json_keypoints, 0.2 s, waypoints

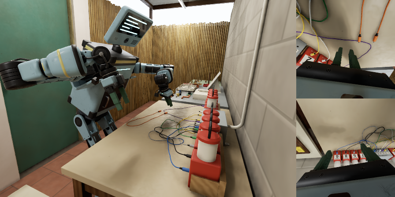R 394 -394 229, 40 11 -91, -25 97 0, 90. L 458 148 94, 28 33 -90, -77 64 0, 21. Base. Camera 727 -930 413, -37 90 -25, 92 39 3
{"right": {"points": [346.0, -406.6, 337.8, 408.2, -447.3, 228.6, 380.5, -340.6, 228.8]}, "left": {"points": [424.9, 108.7, 202.0, 442.1, 161.3, 93.6, 473.9, 135.2, 93.7]}, "base": [0.0, 0.0, 0.000]}

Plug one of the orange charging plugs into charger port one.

{"right": {"points": [345.9, -406.6, 338.0, 408.1, -447.4, 228.9, 380.4, -340.7, 229.0]}, "left": {"points": [385.7, 123.1, 200.0, 389.6, 178.7, 91.8, 426.5, 160.6, 91.6]}, "base": [-0.1, 0.0, 0.000]}
